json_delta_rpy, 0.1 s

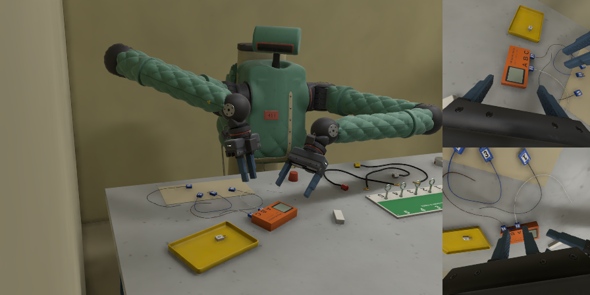R 739 -357 103, 28 17 -94, -51 86 0, 26. L 787 -232 78, 35 -61 -72, -87 -50 0, 92. Camera 1794 -762 592, -90 27 -34, 27 96 4

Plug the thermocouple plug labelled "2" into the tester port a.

{"right": {"position": {"x": -0.4, "y": -0.3, "z": 0.2}}, "left": {"position": {"x": -1.1, "y": 2.1, "z": 4.7}}}
